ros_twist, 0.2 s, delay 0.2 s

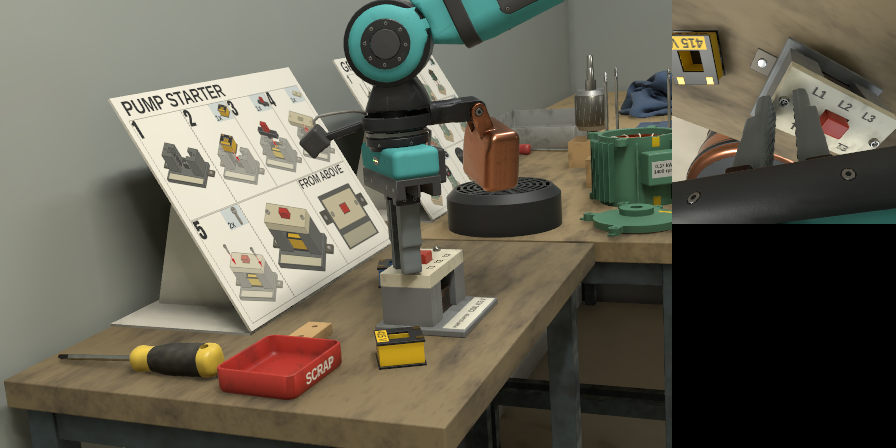R 710 45 839, 0 0 -100, 47 -88 0, 16. Camera 544 1021 1090, 23 -95 -21, -97 -22 -9

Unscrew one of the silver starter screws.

twist: {linear: {x: 0.000, y: 0.000, z: 0.000}, angular: {x: 0.00, y: 0.00, z: 2.07}}
gripper: {position: 0.000}
